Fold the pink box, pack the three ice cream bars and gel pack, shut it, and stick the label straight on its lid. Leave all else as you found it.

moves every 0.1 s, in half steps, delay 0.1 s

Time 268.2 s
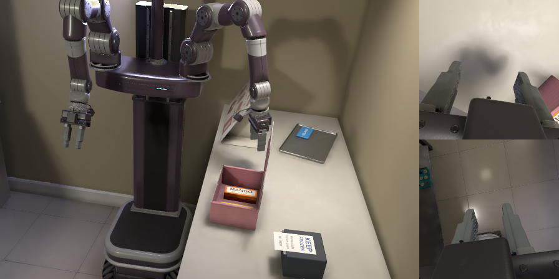C528 R390693585493587452401500514035e393574612 L564689613509599510529507405073e539568624

L573502584504466499500
L576502582504468499505
L575502584505470497500
L573500584505472497500
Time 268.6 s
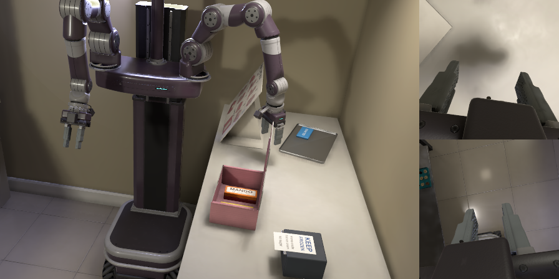C528 R390693585493587452401500514035e393574612 L579690628506599513549508413078e547570632

L571500585504474499500
L570500587504474499500
L568500589504474499500
L568500589505474497503
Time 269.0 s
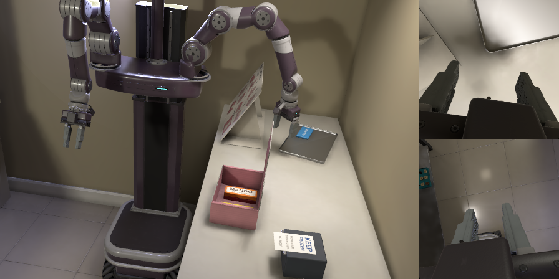C528 R390693585493587452401500514035e393574612 L594690646503599516565510425078e556574644

L568500589503474496500
L566500588501472496500
L567500586500470492500
L569500585500470490500
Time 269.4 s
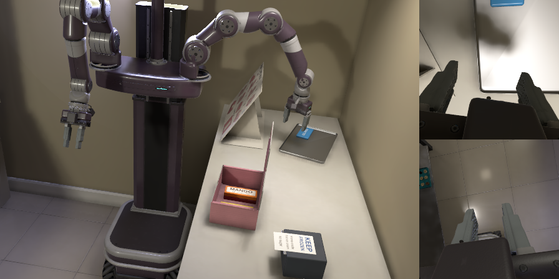C528 R390693585493587452401500514035e393574612 L611691667502599517582508443081e565582658

L571500583498468487500
L570500577497470483500
L544498547498482487500
L513498517501492494500
